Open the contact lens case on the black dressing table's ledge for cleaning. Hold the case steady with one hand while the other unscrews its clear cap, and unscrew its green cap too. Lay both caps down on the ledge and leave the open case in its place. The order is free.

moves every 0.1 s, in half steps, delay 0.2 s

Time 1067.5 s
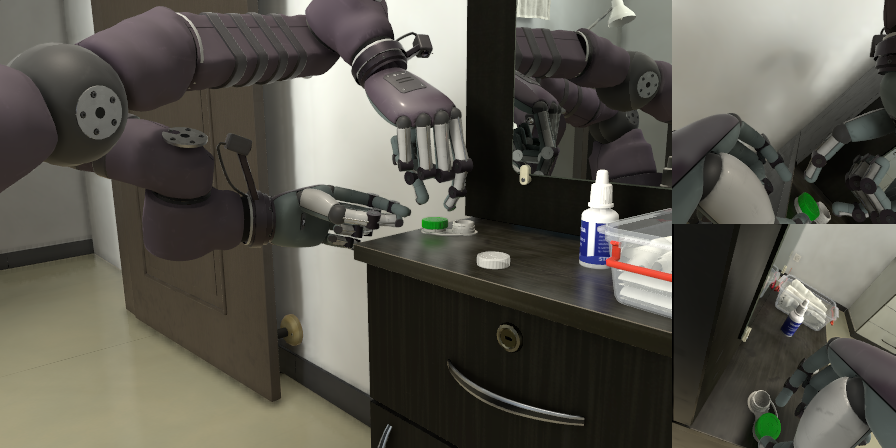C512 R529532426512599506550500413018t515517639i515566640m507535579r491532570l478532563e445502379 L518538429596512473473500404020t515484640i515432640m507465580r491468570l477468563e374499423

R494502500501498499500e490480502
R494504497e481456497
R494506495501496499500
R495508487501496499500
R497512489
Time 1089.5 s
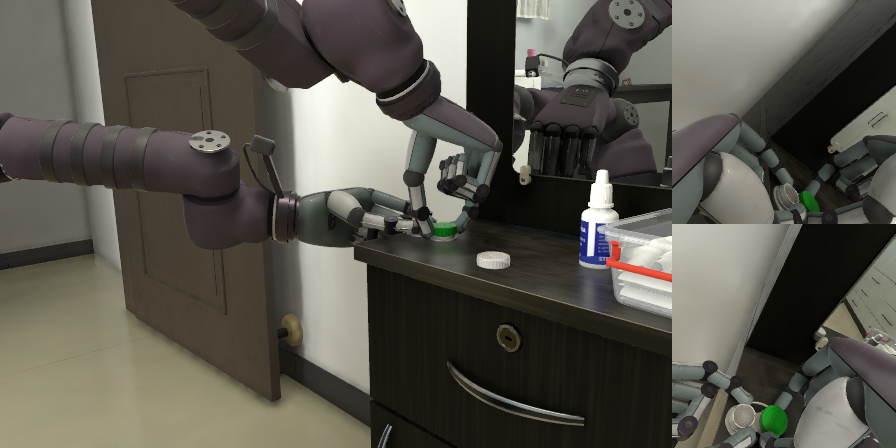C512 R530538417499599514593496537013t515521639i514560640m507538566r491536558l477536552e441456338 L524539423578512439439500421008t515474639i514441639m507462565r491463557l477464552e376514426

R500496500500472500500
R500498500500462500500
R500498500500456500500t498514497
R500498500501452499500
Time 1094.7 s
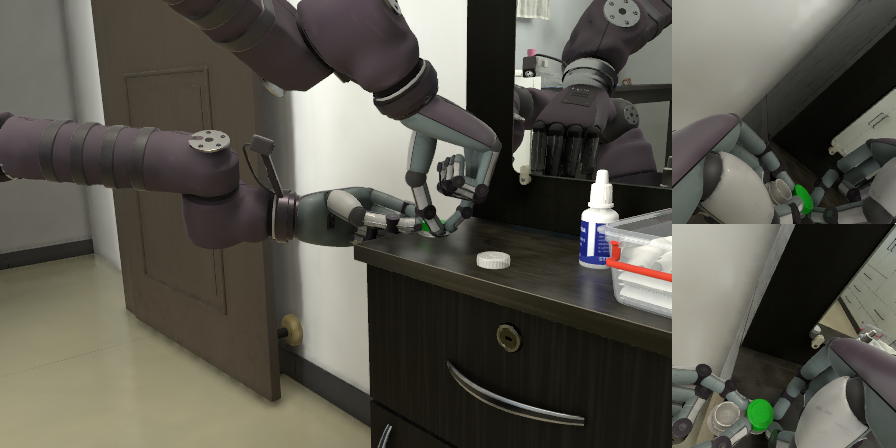C512 R530538416499599514594496534000t514532638i516549638m507536567r491535558l477534553e440456339 L524539424579512439439500421000t515467638i514445639m507462565r491463557l477464552e375513426

R499496501500424500500t501497501i500505501m500500502r500499502l500500502
R500496503500420500500t501499501i500500501m500499504r500499504l501498503
R499494504501418499500t500494501i499507502m500498512r500497511l501497509
R497494506503418500500i499508502r500497510l501497507
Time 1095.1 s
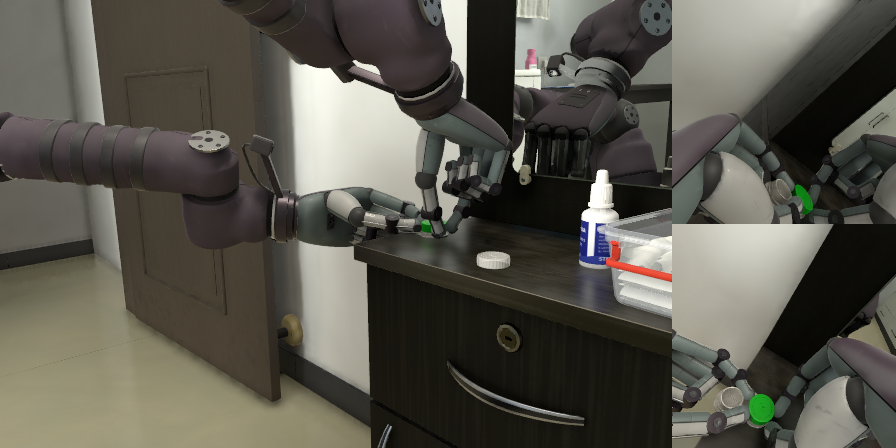C512 R531538416494599511572497569000t515530639i516552639m507536568r491535560l477535554e451461329 L523539424579512439439500421000t515467638i514446639m507462565r491463557l477464552e375513426

R496494504503432500500i500510502r500498508l500499506
Rt500498500i500506501m500500503l500499503
R494496503501480501500m500500502
hold
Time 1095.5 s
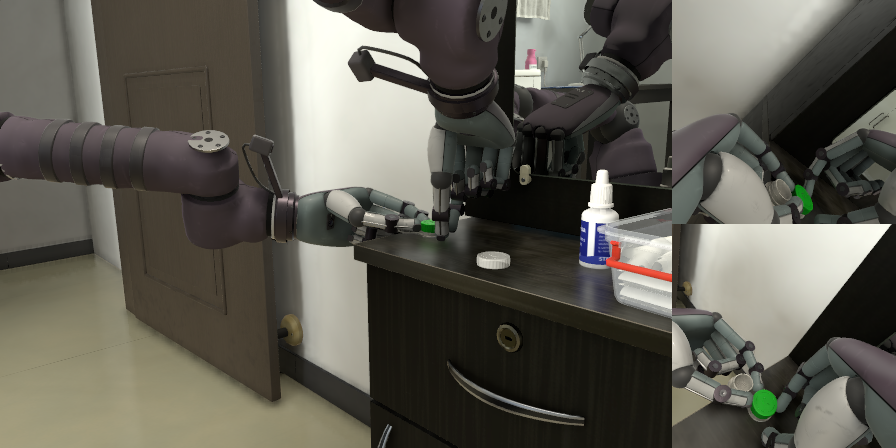C512 R531538416490599509544496590007t515526640i515560641m507535578r491532570l478532561e460468325 L523539424579512440439500421000t515468638i514446639m507462565r491463557l477464552e375513426

hold
Ri501502501
R499498499500500500500i501501501 L499498499500500500500
hold
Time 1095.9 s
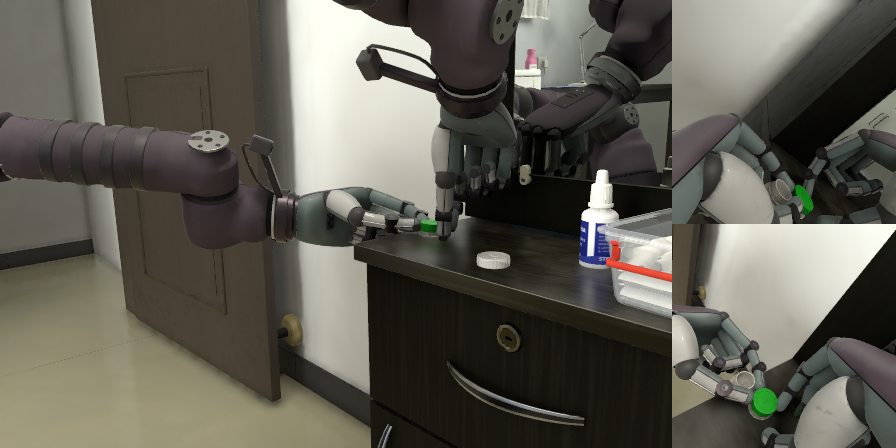C512 R531538416489599509539496592008t515525639i515561641m507535580r491532570l478531563e462470325 L523539424579512440439500421000t515468638i514446639m507462565r491463557l477464552e375513426

R497498500
Ri500500501
Ri500499500
hold
R497496500
R500492497t500498500i500502499
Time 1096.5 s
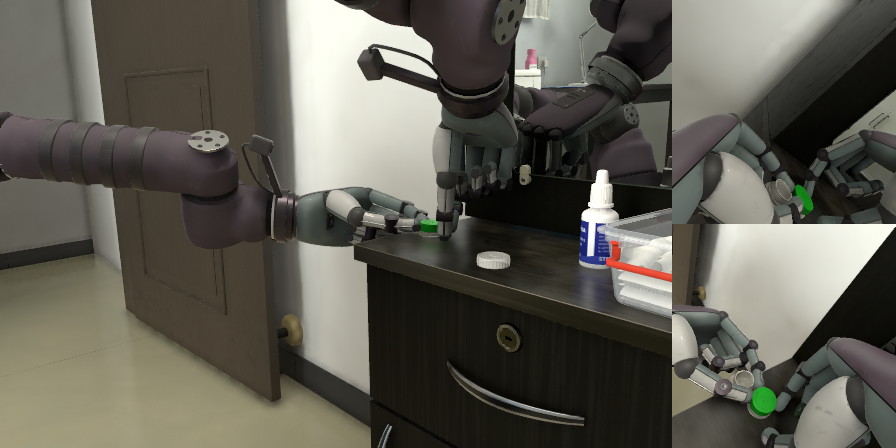C512 R531538416489599509539496592007t515525639i515560641m507535580r491532570l478531563e462470325 L523539424579512440439500421000t515468638i514446639m507462565r491463557l477464552e375513426

R500482497t500492500i500508499
R499470499i500509499
R496468504500504500500i500508500
R493474507500512500500i500501500
R489484512500518500500i500498500
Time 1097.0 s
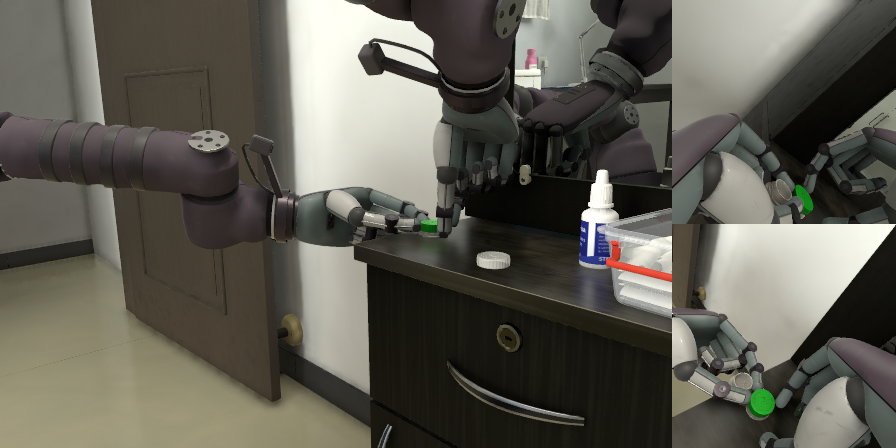C512 R531535416489599509539496592018t515518639i515568640m507535580r491532570l478531563e462470325 L523539424579512440439500421000t515468638i514446639m507462565r491463557l477464552e375513426

R487490518499522499500 Lt500487496i503516493
R485496519499524499500
R484498521499524499500
R487496518501522499500 L497496500
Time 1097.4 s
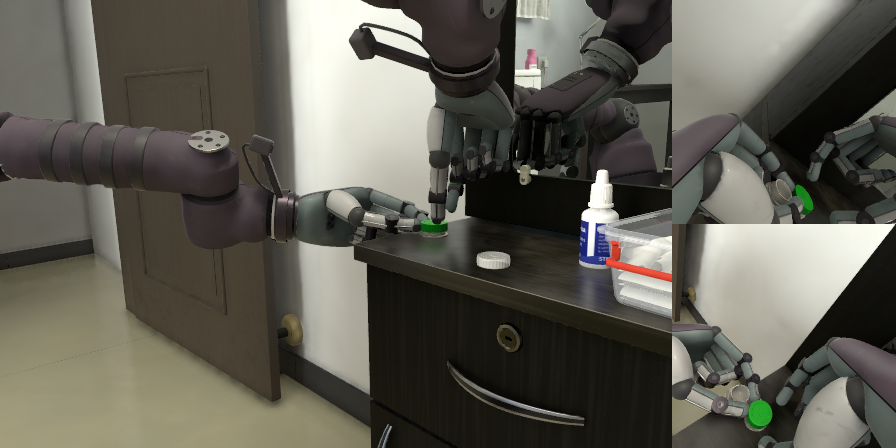C512 R530533418490599510548496588019t515517639i515567640m507535580r491532570l478531563e458466327 L523539424579512440439500421000t515468638i514446639m507462565r491463557l477464552e375513426

R488498513501518499500
R492498509501512499500
hold
hold
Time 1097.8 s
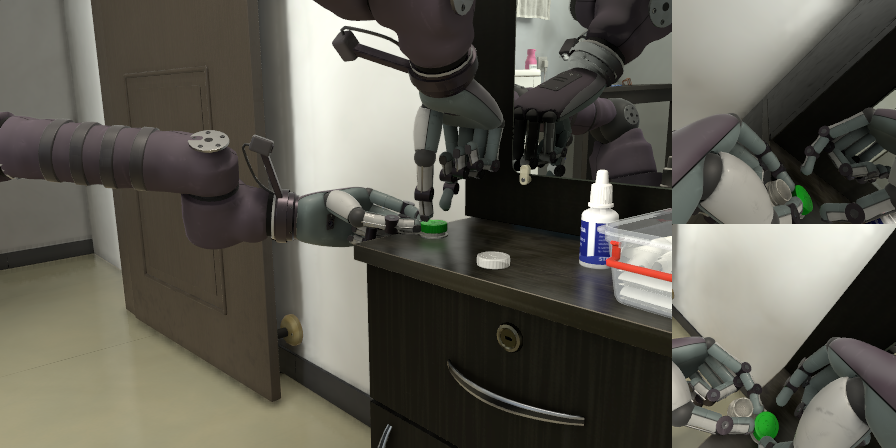C512 R528533421491599511557496582019t515517639i515567640m507535580r491532570l478531563e456464328 L523539424579512440439500421000t515468638i515446639m507462565r491463557l477464552e375513426

hold
R499496499
hold
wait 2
R499500499500502500500
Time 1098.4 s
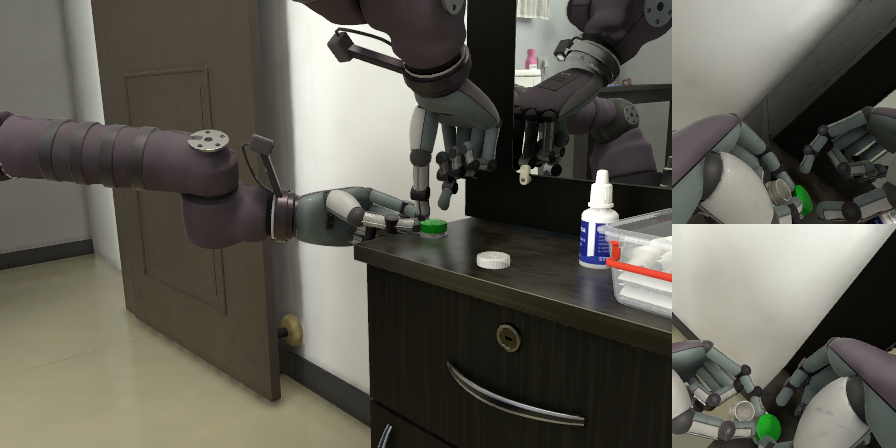C512 R528533421492599511559496580019t515517639i515567640m507535580r491532570l478531563e455463328 L523539424579512440439500421000t514468638i515446639m507462565r491463557l477464552e375513426

R500504497500504500500
R500510497
R500514497500504500500
R499516499
R497518500
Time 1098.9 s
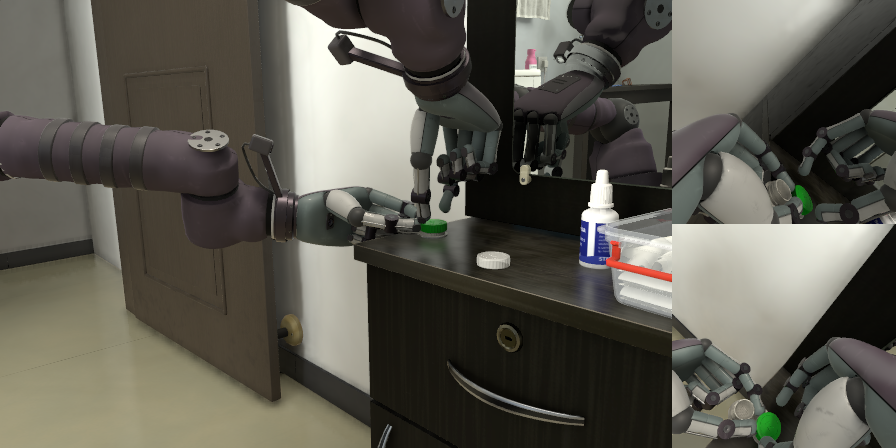C512 R528534421492599512561496579019t515517639i515567640m507535580r491532570l478531563e454463328 L523539424579512440439500421000t514468638i515446639m507462565r491463557l477464552e375513426

R497516500
R497512500
hold
hold
